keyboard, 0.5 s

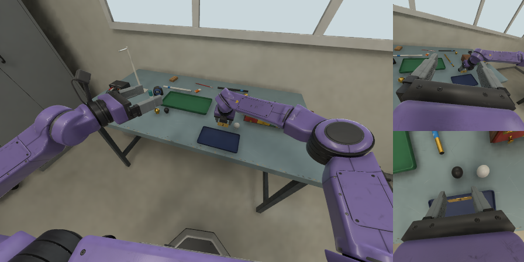R 150 490 531, 14 91 39, 95 -1 -32, 59. L -151 224 362, 68 7 73, 73 -5 -68, 94. Base. Camera 573, 0 73 68, 100 0 0

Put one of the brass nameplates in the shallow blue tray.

R> a33 f22 s8 k5 j2 x7
